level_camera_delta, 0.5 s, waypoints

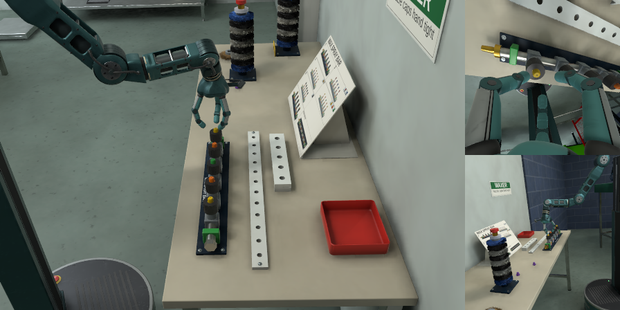R -86 749 1232, -5 98 -20, -24 -21 -95, 49, tips 0 -33 152, 28 16 152, -28 16 152. Base. Camera 895, -2 58 81, 100 3 0

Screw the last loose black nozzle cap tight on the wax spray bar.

R500511429500387501501t500500500i500500500m501500500 B500500500
